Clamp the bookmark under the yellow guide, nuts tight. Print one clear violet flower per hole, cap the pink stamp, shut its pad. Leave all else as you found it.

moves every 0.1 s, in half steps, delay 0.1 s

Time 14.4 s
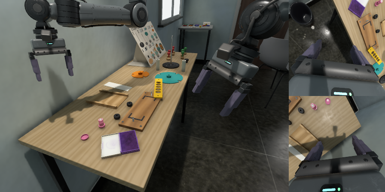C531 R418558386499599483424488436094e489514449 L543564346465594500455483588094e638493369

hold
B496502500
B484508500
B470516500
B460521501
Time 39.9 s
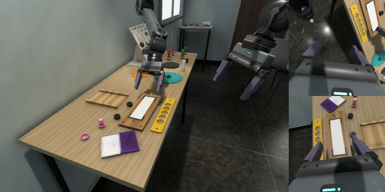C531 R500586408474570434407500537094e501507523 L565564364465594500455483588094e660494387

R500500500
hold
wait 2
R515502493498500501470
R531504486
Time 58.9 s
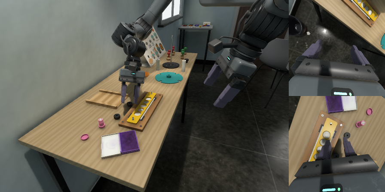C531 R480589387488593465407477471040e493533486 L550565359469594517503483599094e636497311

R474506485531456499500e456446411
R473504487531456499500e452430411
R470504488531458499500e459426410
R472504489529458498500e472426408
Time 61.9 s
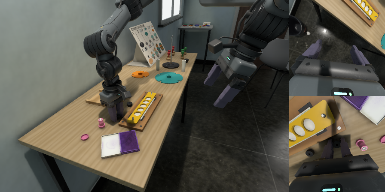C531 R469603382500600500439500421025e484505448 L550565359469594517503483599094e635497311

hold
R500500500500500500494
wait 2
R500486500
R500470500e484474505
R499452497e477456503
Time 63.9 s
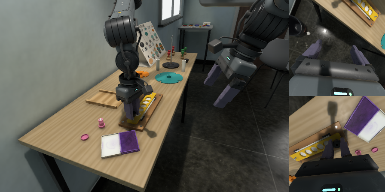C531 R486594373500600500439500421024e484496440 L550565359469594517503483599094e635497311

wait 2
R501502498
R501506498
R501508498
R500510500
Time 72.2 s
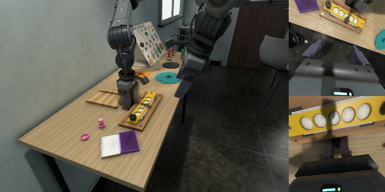C531 R480600404499600500464500407024e479494469 L526566373474594522513481597094e598498309

R519442514501508498500 L465520500516416474500e446502511
R546458529501518498500 L464522502516408474460e439482508
R570482544500526500500 L463520499514406475470e440484511
R586496554500532500500 L465520500513404477500e443490516
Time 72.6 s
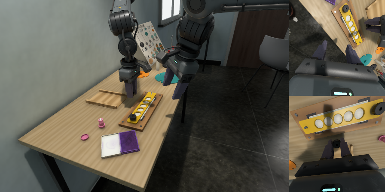C531 R487590409500600500454500411024e476491476 L518570373479596518449473582054e585497312

R586500554501532498500e494502525 L464522502513404477500e445488517
R568508544501526498500e496498511 L461522498511402478500e446490519
R546514529500518500500 L461520497510402480500e447488522
R524518516500510500500 L463520499510402480500e449490524
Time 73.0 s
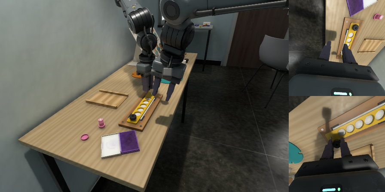C531 R503591419500600500438500422024e475492480 L511574373483598514407480531038e576495315

R509516505 L463520499508402481500e448490526
L461520498505402483500e451496529
L461520498505400485500e450496533
L462520501505400485500e452494533
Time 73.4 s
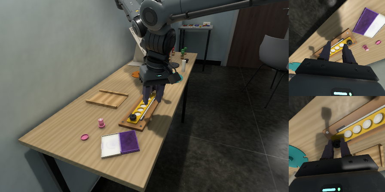C531 R506593421500600500434499425024e476494480 L502580373489599509414495449038e562493323

L463520499502402486500e453496536
L463520499500402487500e455496538
L463520499499400489500e459500540
L463522499499402491500e458496542
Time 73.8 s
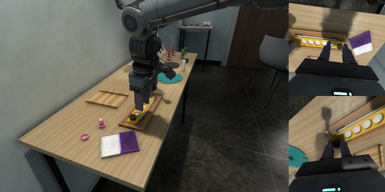C531 R506594421500600500434500425024e476494480 L493584373495600504473502404038e552492331

L466524500499408491500e462502543
L473526500498426493500
L483530501497450495500
L494526500498476499500
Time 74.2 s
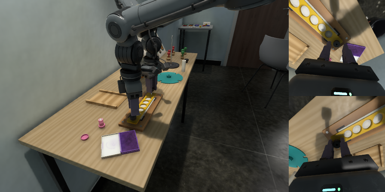C531 R506593421500600500434500425024e476494480 L486590373500600501534501406038e545495340

L498518499499492502500
hold
L498502499
hold
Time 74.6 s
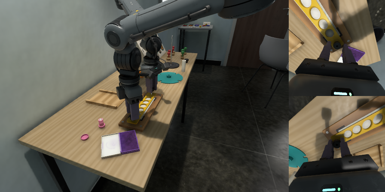C531 R506594421500600500434500424024e476494481 L486593373500600500541500409038e546497341

L500500500
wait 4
R500502500 L500502500
R500504500 L501504498
R502508501 L501508498
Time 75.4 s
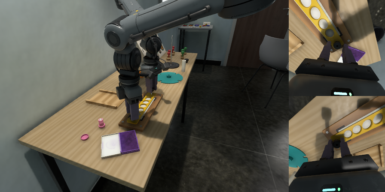C531 R506594421500600500434500424024e476495481 L486593373499600500541500409038e546497341

R502510501 L501508498
R500510500 L500508500
R500512500 L500510500
R500514500 L500510500
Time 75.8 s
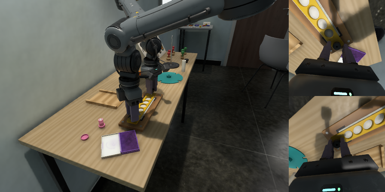C531 R506595421500600500434499424024e476495480 L486595372499600500541500409038e546497341

R500512500 L500510500
hold
R500500500 L502496501
hold
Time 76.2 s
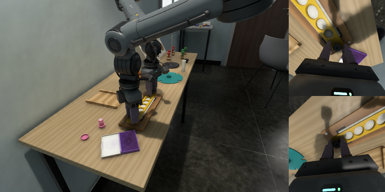C531 R506597421500600500434500425024e476496480 L486597373499600500541500409038e546498342

hold
hold
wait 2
R502500499 L500504500
L500508500501500498481
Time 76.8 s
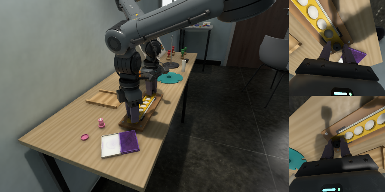C531 R506597421500600500434500425024e476496480 L486596372499600500541500409038e546498342

hold
hold
hold
hold
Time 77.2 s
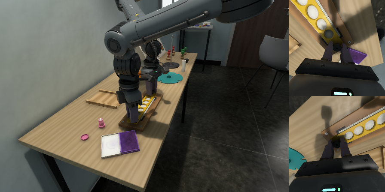C531 R506597421500600500434500425024e476496480 L486597372500600500541500409025e545499342

hold
hold
L500500500499500502494
hold
L500500500500500500500
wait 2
R500502500500544500500 L500502500500544500500
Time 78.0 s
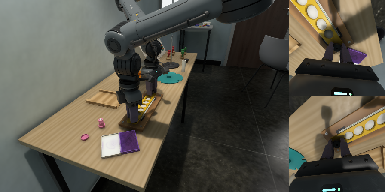C531 R506597421500600500434500425024e477496480 L486597372500600500541500409024e545499342

R499502502500588500500 L500502500500588500500
R499502502498604499500 L502502501500604500500
R499502502498606499500e503514509 L501502498500604500500e487470502
R499502502500606500500e501504502 L501502498500604500500
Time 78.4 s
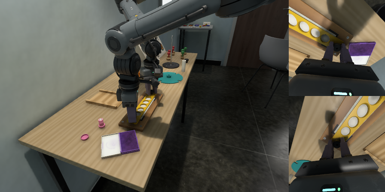C531 R506597421500600500403500477024e477500482 L486597373500600501479501402024e543494342

R499502502500604500500e500500500 L501502498499604502500
R499502502500604500500e500500500 L501502498499604502500
R501502502500604500500e501504502 L501502498500604500500
R501502502500604500500e500500500 L501502498498604501500
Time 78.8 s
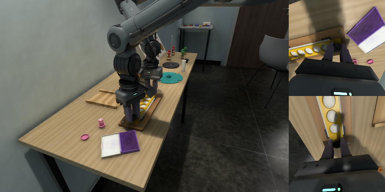C531 R505597421500600500416500554024e478501483 L486597373500600501415501447024e540487344

R501502502500606500500e500500500 L501502496499606502500
R501502502500606500500e499496498 L499502496500606500500
R502502501500604500500 L499502496498604501500
R502502501500604500500e501500498 L499502496499604502500e492486506
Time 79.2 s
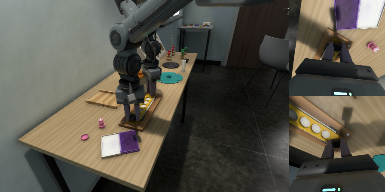C531 R505597421500600500481500598024e478501483 L486597373501600501403500524024e537481346

R502502501500604500500 L499502498499604502500e500498500
R502502501500604500500e500502500 L497502497499604502500e501502502
R502502501500606500500e500498500 L497502497499604502500e501504496
R502502499500606500500e499496498 L497502497499606502500e501504498
